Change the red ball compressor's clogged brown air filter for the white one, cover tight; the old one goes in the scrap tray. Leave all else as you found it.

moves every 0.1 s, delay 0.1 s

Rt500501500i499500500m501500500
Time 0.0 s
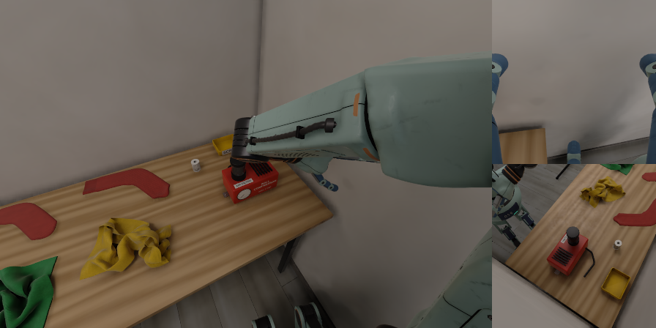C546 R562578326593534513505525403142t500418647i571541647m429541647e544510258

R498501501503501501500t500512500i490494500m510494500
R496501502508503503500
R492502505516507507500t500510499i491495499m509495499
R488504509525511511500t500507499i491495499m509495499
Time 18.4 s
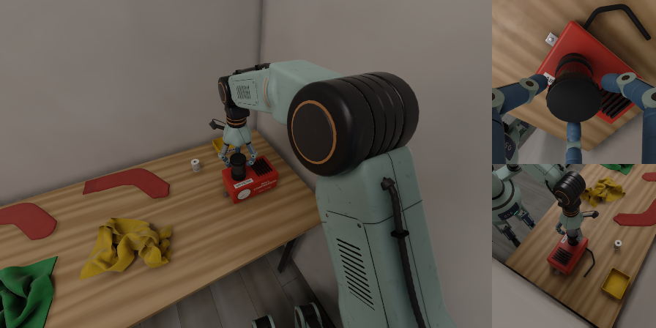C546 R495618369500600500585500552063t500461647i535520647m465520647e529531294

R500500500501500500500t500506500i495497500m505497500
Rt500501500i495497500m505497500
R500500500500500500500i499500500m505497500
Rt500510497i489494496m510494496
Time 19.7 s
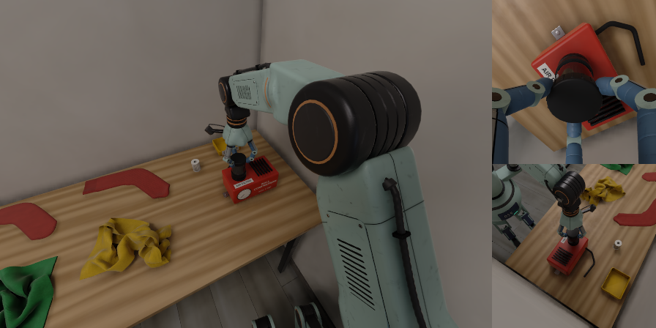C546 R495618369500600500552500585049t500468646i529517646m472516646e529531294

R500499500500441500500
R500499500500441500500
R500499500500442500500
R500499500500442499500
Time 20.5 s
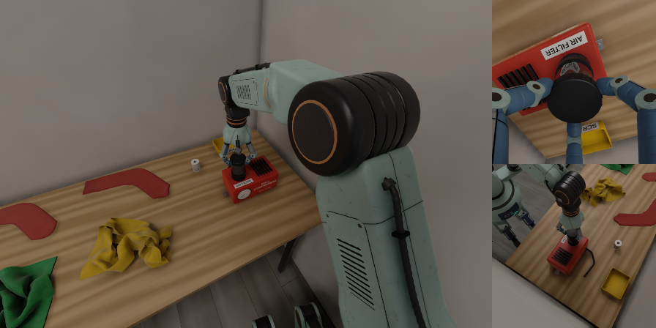C546 R495618369499600500407500536049t500468646i529517646m472516646e529531293

R500499499500441499500
R501499499500441500500
R501499499500441500500
R501499499500441499500
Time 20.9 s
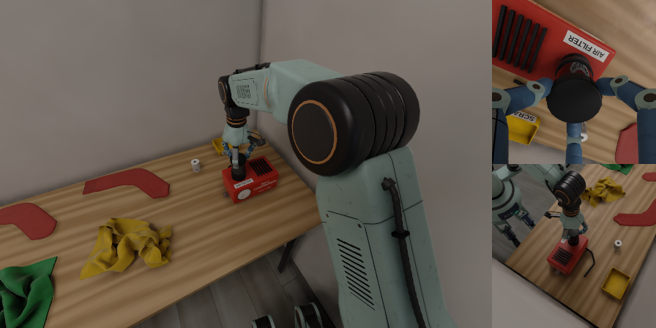C546 R495618369500600500413499450049t500468646i528517646m472516646e529531294

R501499499500442499500i464475476
R501499499500442500500
R501499499500449500500
R501499499500461500500t500531486i465477478m536479478
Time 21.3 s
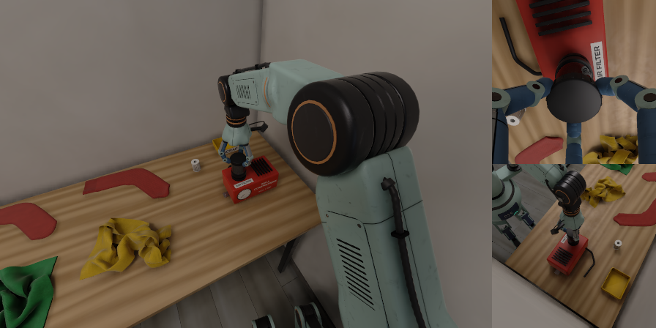C546 R494618369500600500484500401049t500467646i529517646m472516646e529531294

R501499500500475500500t500516494i482487492m519489492
R501499500500489500500t500499500i500500501m500500501
Rt500498500i502501500m498501500
R501500500t500496500i503502500m497502500
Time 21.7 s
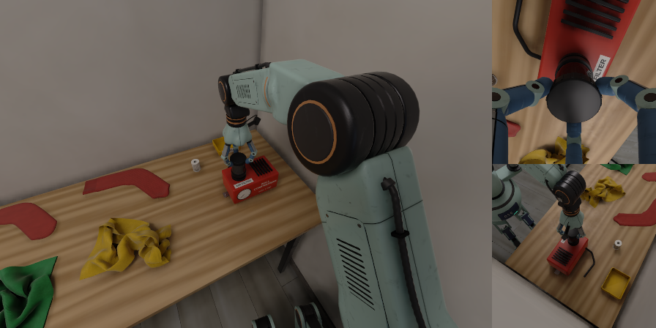C546 R494618369500600500524500403051t500466646i529517647m471516647e529531294

Rt500494499i506503499m494504499
Rt500494500
Rt500497500i503501500
Rm499501500
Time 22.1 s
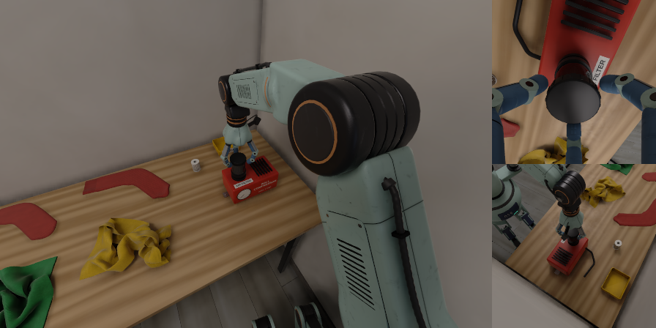C546 R495618369500600500523500403064t500460646i534520646m465520646e529531294

hold
R500500500500507500500
R500500500500519500500
R500500500500535500500
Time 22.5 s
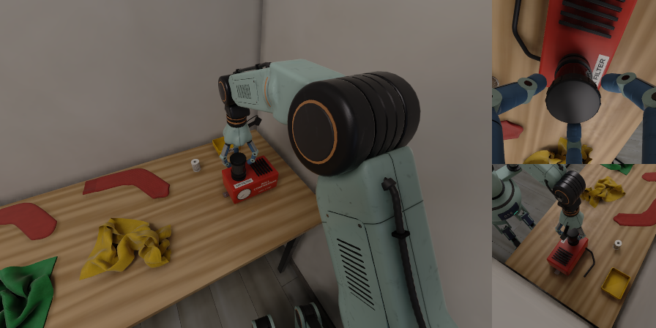C546 R495618369500600500516500401066t500459646i535520646m464521646e529531294

R500500500500549500500
R500500500500557500500
R500500500500558500500
R500500500500559500500
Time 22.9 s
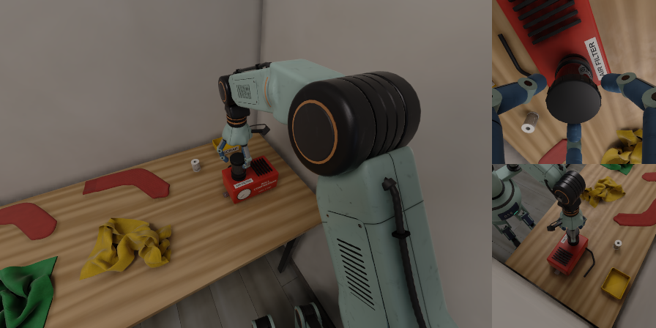C546 R495618369500600500445500417066t500459646i535520646m464521646e529531294

R500500500500558500500
R500500500500558500500
R500500500500559500500
R500500500500559500500
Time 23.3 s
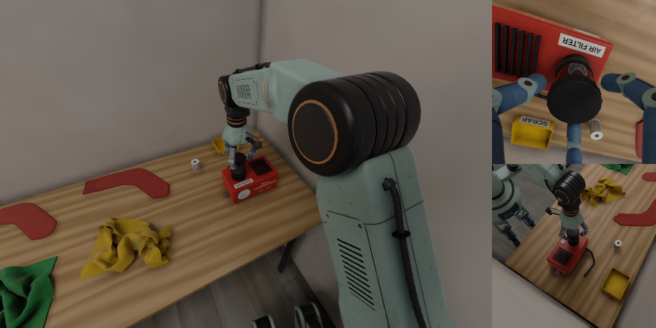C546 R495618369500600500401500489066t500459646i535520646m464521646e529531294

R500500500500559500500
R500500500500558500500
R500500500500559501500
R500500500500558501500
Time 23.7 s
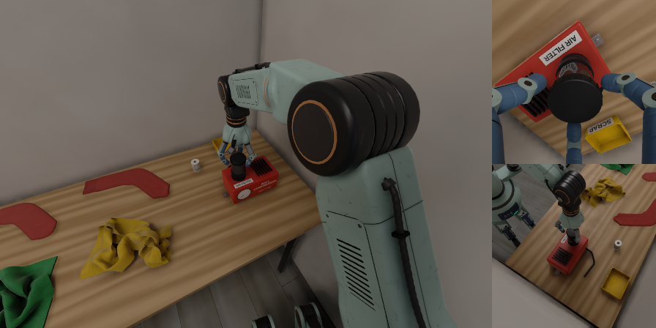C546 R495618369500600500429500570066t500459646i535520646m464521646e529531294

R500500500500558500500
R500500500500559500500
R500500500500559500500
R500500500500559500500
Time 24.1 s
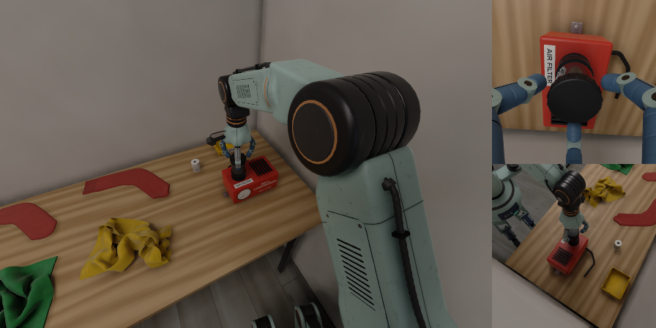C546 R495618369500600500509500600066t500459646i535520646m464521646e529531294

R500500500500559500500
R500500500501551500500
R500500500501539500500i499500500
R500500500500524500500t500504500i496498500m504498500
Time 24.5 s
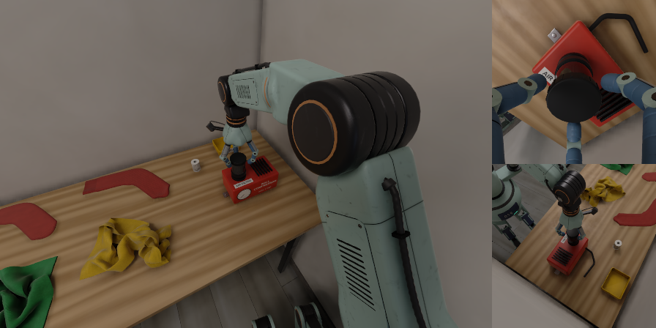C546 R495618369500600500578500563066t500459646i535520646m464521646e529531294

hold
R500500500500502500500t500504500i496498500m504498500
Rt500504500i496498500m504498500
Rt500504500i496498500m504497500
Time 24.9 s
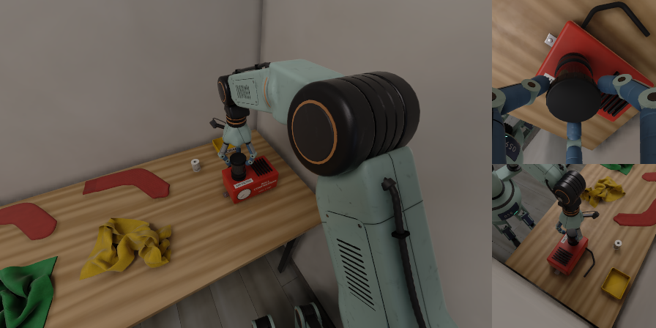C546 R495618369500600500586500551058t500463646i532519646m468519646e529531294

Rt500504500i501500500m504497500
Rt500499500i501500500m504498500
Rt500507498i490494497m509495497
Rt500520493i474485489m524486489
Rt500531486i463478478m535479478
R500500500500492500500t500532485i462478476m537478476
R500499500500480500500i463478477m536479477
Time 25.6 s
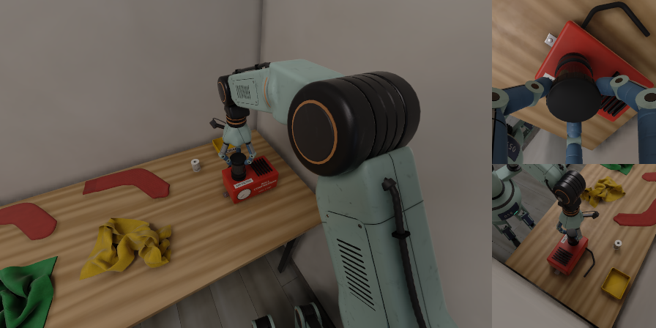C546 R495618369500600500586500551050t500467646i529517646m472516646e529531294

R500499500500465500500
R500499500500451500500
R500499500500444500500i464477477m536478477
R500499500500442500500
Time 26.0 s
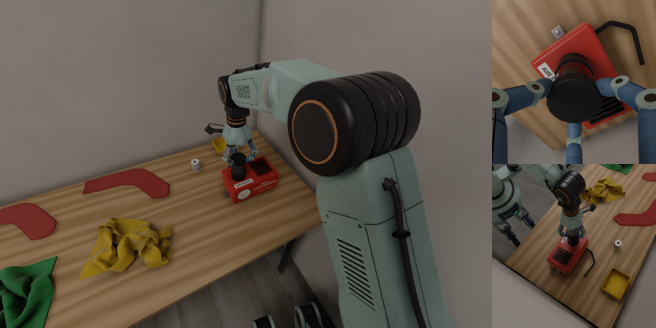C546 R495618369500600500552500586049t500467645i528518646m472516646e529531293

R500498500500442500500
R500498500500441500500
R500498499500441499500
R500498499500442499500
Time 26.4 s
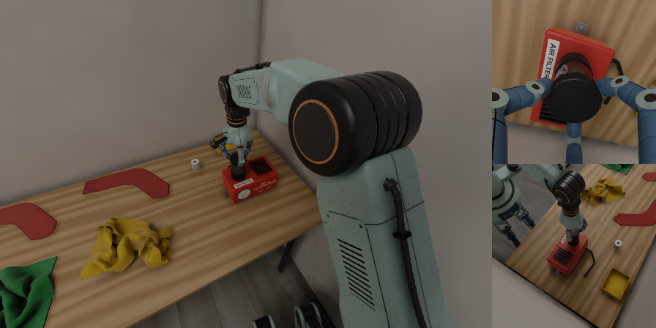C546 R495617369499600500467500594049t500467645i528518646m472516646e529530293

R500498499500442499500
R501498499500441500500
R501498499499441500500
R501497499500441499500t500530486i465476477
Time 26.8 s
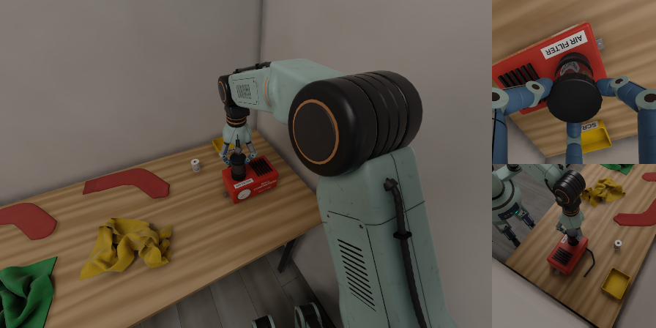C546 R495617369499600500406499535049t500467645i528518646m472516646e529530293

R501497499500441499500
R501497499500441499500
R501497499500442499500
R501497499500441500500
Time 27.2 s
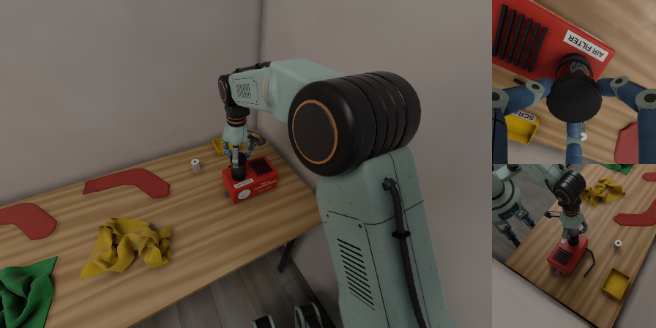C546 R495617369500600500414500450049t500467645i528518646m472516646e529531293

R501497499500441500500
R501497499501442499500
R501497500501448499500
R502497500500460500500i465475478
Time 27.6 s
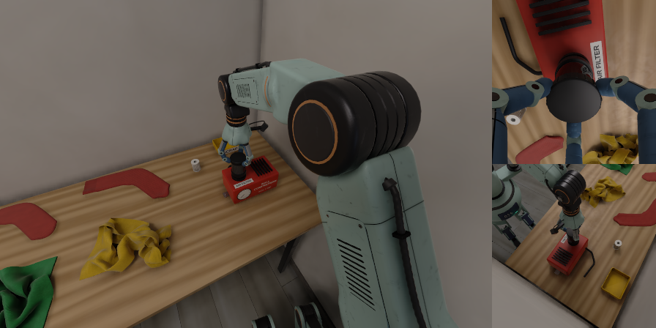C546 R494617369500600500483500401049t500467646i528517646m472516646e529530293

R502497500500476500500
hold
R499500500500498500500
hold
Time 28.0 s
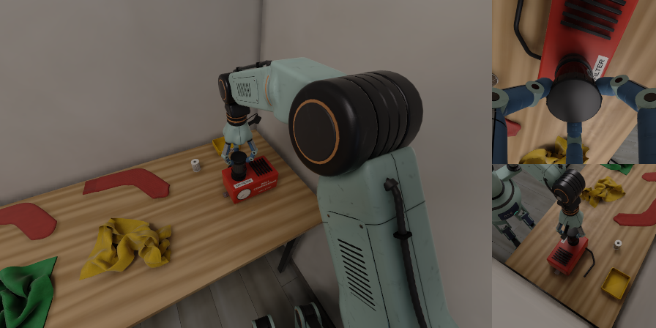C546 R495616369500600500523500403049t500467646i529517646m473516646e529530293

hold
R500497499
R500493499
R500485500
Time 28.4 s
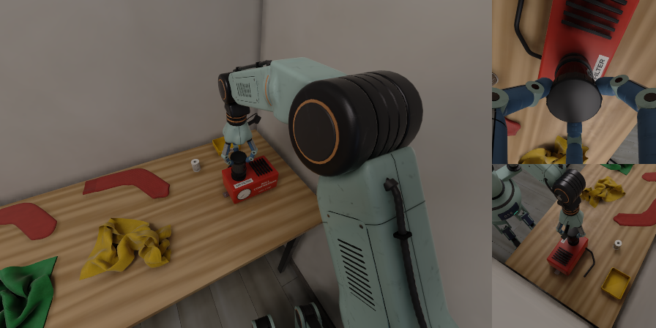C546 R495616369500600500523500403049t500467646i529517646m473516646e529530293

R500477500
R500470499
R499467496
R497471490
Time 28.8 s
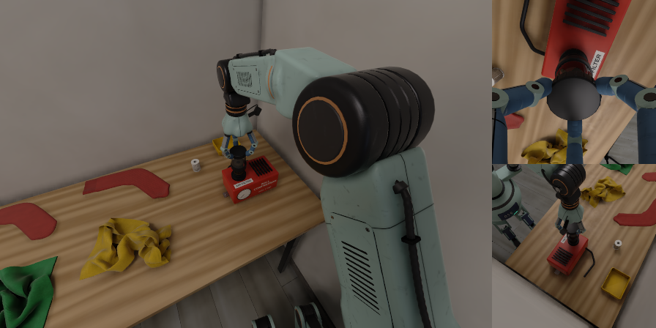C546 R495607369500600500523500403049t500467645i529516646m474516646e530529291

R494480481m534477477
R491495473500501500500
R490512468
R490527466500502500500
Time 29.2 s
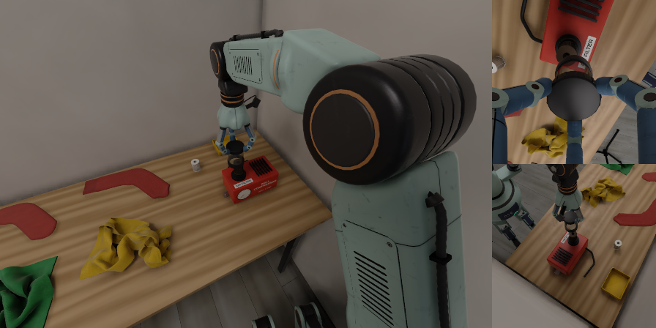C546 R492598362500600500523500403048t500467646i529516646m473516646e531524285

R490537467500503500500
R490544468499503500500
R490547469499503500500
R491548472500503500500
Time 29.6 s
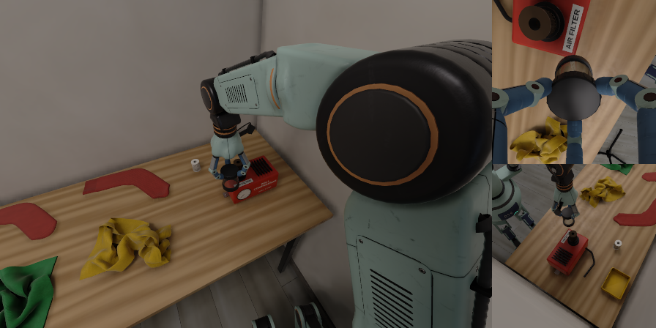C546 R488613347500600500519500402048t500467646i529516646m473516646e531520279

R493547476500502500500i464477477m534476477
R495543483500502500500
R497538491
R499532496
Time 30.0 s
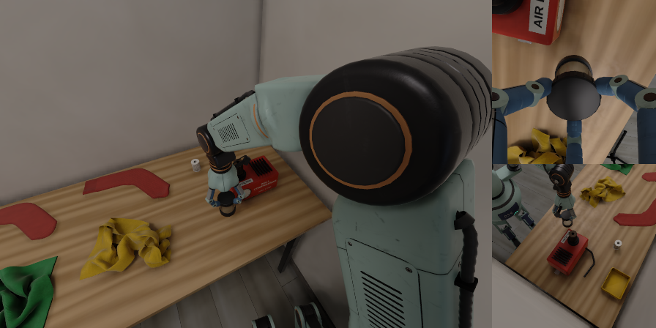C546 R485634337501600500515500401048t500467646i528516646m473516646e527522280

R499523499
R500515500
R500508500t500529487i466478479m533478479
Rt500515495i482488493m517488493
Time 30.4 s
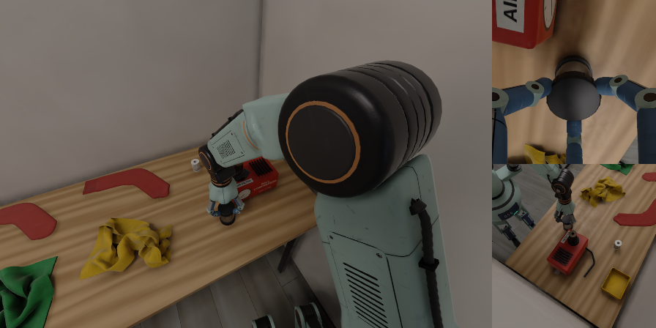C546 R484644336500600500515500401048t500467645i528516646m473516645e524525284

Rt500499500i500500501m500500501
Rt500498500i502501500m498501500
Rt500497500i503502500m497502500
Rt500493500i507504500m492505500
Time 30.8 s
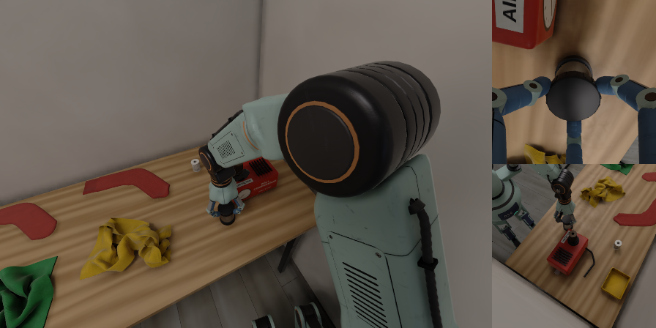C546 R484644336500600500515500401053t500464646i530517646m472517646e524525284

R501501500500499500500t500491501i508505501m491505501
Rt500495501i505503501m494503501
hold
Rt500501500
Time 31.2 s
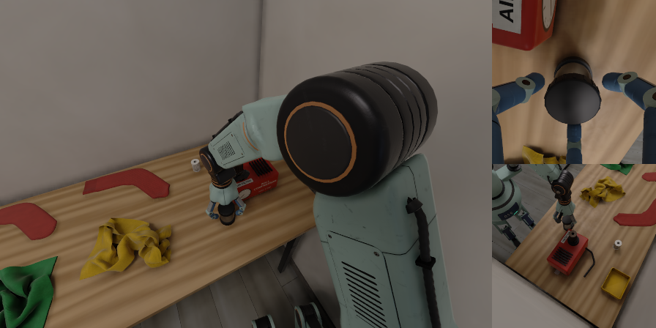C546 R484645336500600500516500401070t500456647i538521647m463521647e524525284

R500498500
R500494500
R500490500t500501500i498499500m501499500
R500485502501501500500t500505500i495498500m504497500
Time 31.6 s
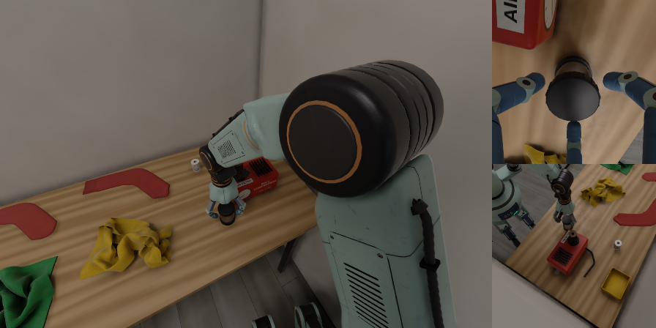C546 R484644336500600500516500401070t500457646i538521647m463521647e524525284

R501480504503501500500i495498500
R503475507506501501500t500502500i499500500m501500500
R504472510509501501500t500508498i489493497m511494497
R505471514513501501500t500502500i497498499m503499499
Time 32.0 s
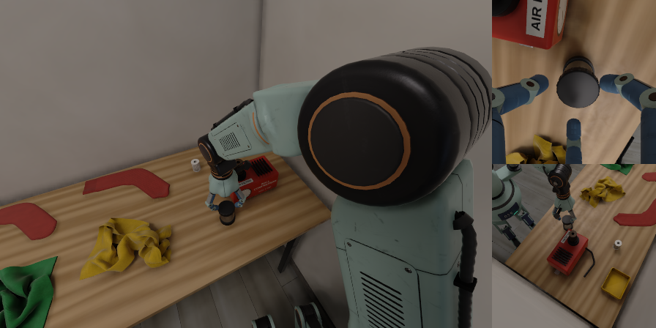C546 R485636338500600505515505401062t500461647i534520647m466519647e528521279

R506471518516502501500t500509498i489493497m511494497
R508473521518502501500t500498501i504502501m497502501
R509478522519502502500
R509482524520502502500
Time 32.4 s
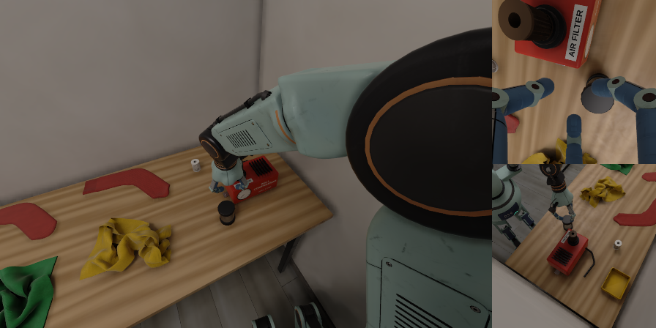C546 R488622347498595531512531406049t500466646i528516646m472516645e533516272

R509486524521503502500
R508491523520502502500
R507494521519502502500
R506496519517502503500
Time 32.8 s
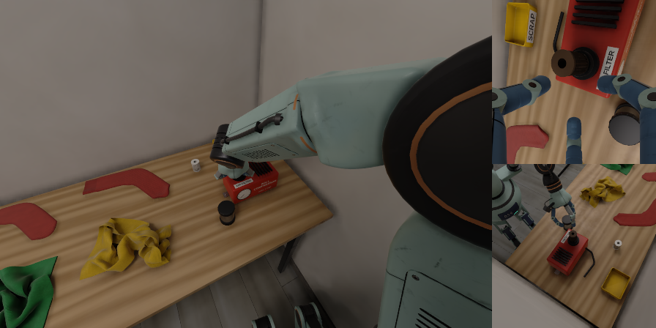C546 R492617358497582557507557418057t500463647i532518646m469518646e537514267

R505498516515501503500
R505499513511501502500
R503499510508501501500
R502499506505500500500
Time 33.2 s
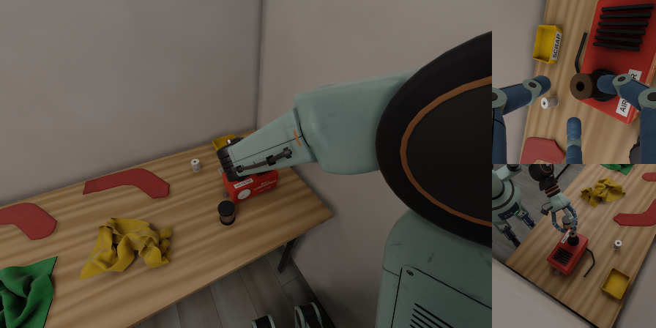C546 R494615365496569572504572431057t500463647i532518646m469518646e536514268

hold
hold
hold
R500503501
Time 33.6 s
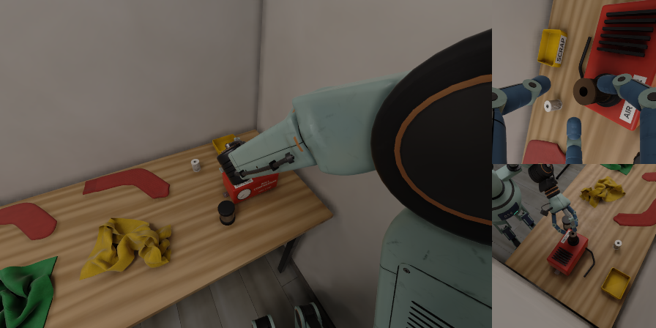C546 R495615366496567574504574433057t500463647i532518646m469518646e536514269

R500507503
R500513505
R500517507
R500517507
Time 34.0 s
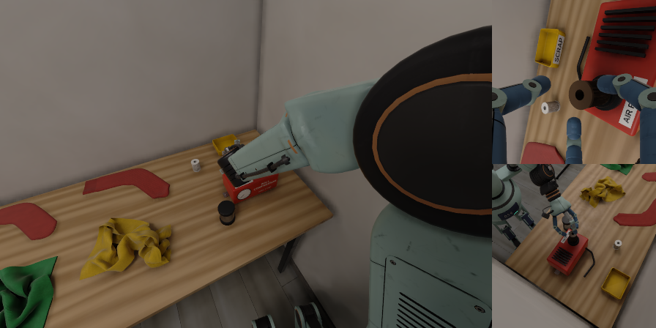C546 R495619368496567574504574433057t500463647i532518646m469518646e535516271

R500515506
R501511504
R501507502t500505500i496498500m504498500
R500504501
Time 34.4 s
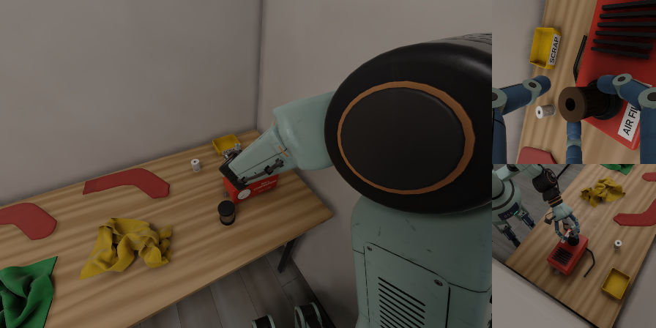C546 R495625370496567574504574433057t500464647i532518646m469518646e532518276

Rt500505500i496498500m504498500
Rt500505500i496498500m504498500
Rt500505500i496498500m503498500
Rt500505500i496498500m503498500
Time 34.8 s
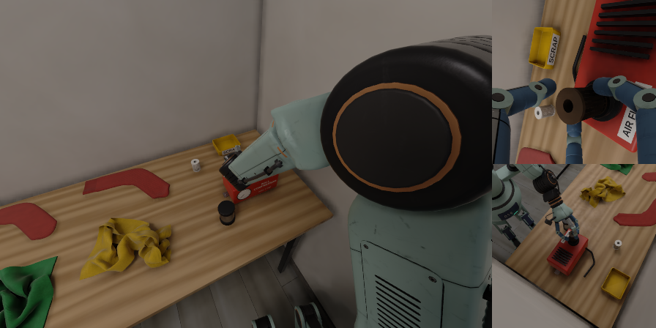C546 R495626370496567574504574433044t500471647i527516646m474515646e531519277

Rt500505500i496498500m503498500
Rt500505500i496498500m504498500
Rt500501500i499500500m500499500
Rt500505497i493496497m507496497
R500500500t500510495i486492494m513492494
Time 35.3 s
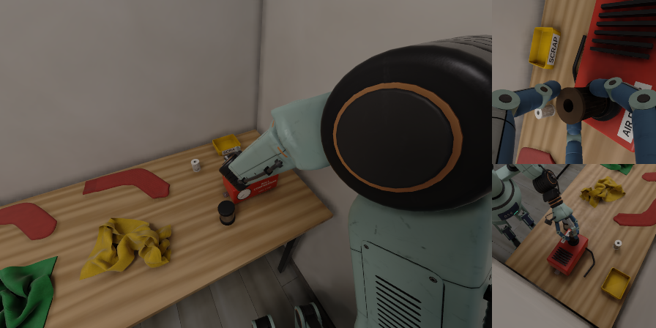C546 R495626370496567574504574433038t500475647i524514647m475514647e531519277

R500498500t500514494i482489491m518490492
R500496500i483490492
R500492500i483491492
R500486499t500510496i483492492m518490492
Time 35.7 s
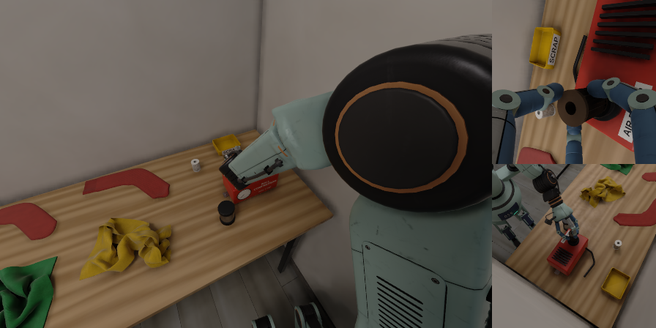C546 R495625370496567574504574433033t500479645i522512646m477514646e532519277

R500479500501500500500t500509496
R500475502t500508497
R498478509
R496486518t500505498i482495493m519493492
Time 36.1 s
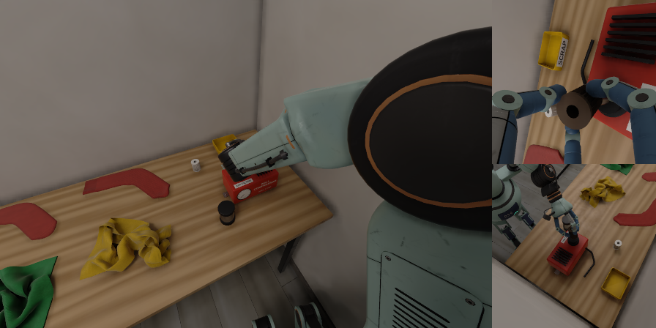C546 R495616371496567575504575434029t500482644i522510645m477511646e534516273

R493499531499499500500m519494492
R490508540499498500500i481496493
R489514547m519495492
R488517551500498500500i481497493m520495492
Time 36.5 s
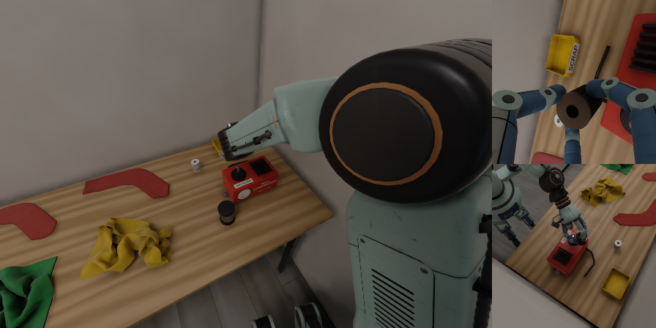C546 R492616385495568573505574433029t500482644i522511645m477511646e532520279

R488519552500498500500
R488519553500498500500m520496492
R488518553500498500500i481496492
R488518552500498500500i480496492
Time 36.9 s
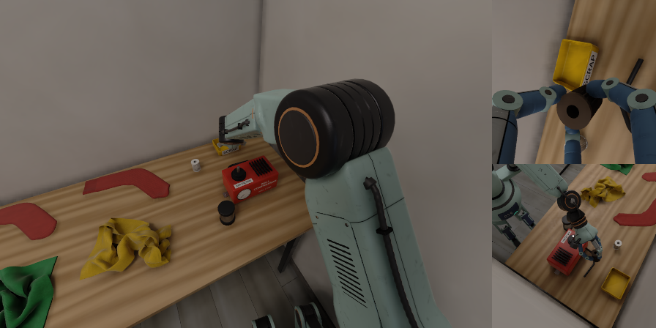C546 R486624408493569572507573432029t500482644i522511645m477511646e525533295

R488519553500498500500t500504498i481497492
R488519553m520496492
R489519550500498500500
R490520545t500503499
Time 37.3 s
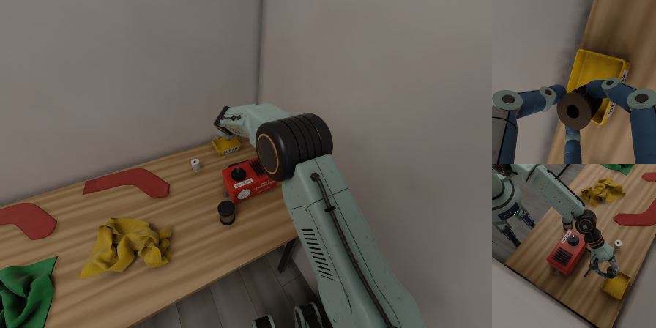C546 R481632431492569571509572431029t500482644i522511645m477512646e520554310

R492520535m520497492
R494519524501499500500i480498492
R497514513
R499510505t500503499
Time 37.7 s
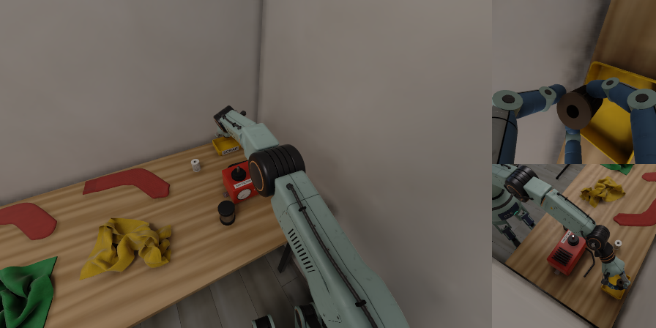C546 R478641444490570571510572431030t500482644i522511645m477512646e517579320

Rm521497491
Rt500502499
R500500500
Ri480498492
hold
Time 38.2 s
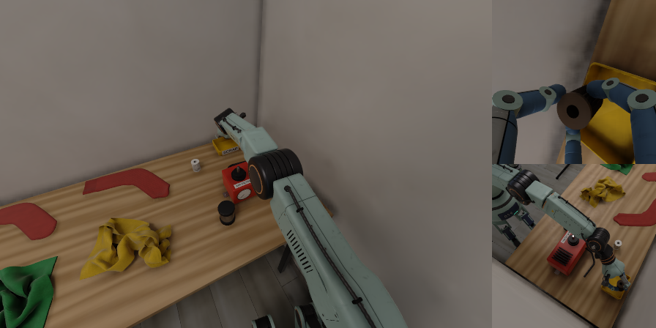C546 R478642445490569571510572432030t500482644i522512645m477512646e517583321

R500502497498499499500t500501499
R501506494496498499500
R501512493496498498500t500501500
R501518494496499498500
